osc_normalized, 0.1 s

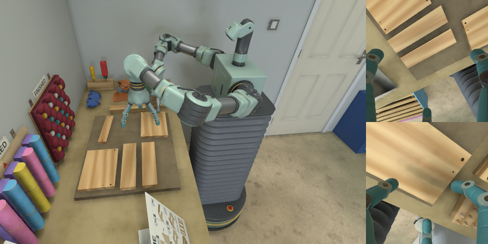R 421 -173 127, 0 0 -100, 1 -100 0, 92, tips 0 -59 147, 44 26 147, -44 25 147. L 517 199 325, 0 0 -100, 0 -100 0, 142, tips 0 82 147, 71 -41 147, -71 -41 147. Base. Camera 484 946 900, -16 -76 -63, -99 16 6

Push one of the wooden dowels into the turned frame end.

[-0.028, -0.105, 0.010, 0.006, -0.004, 0.000, -0.03, 0.000, 0.018, 0.000, -0.018, -0.011, 0.000, 0.018, -0.011, 0.000, 0.000, -0.002, 0.000, 0.000, 0.000, 0.000, -1.00, 0.000, 0.000, 0.000, 0.000, 0.000, 0.000, 0.000, 0.000, 0.000, 0.000, 0.000, 0.000]
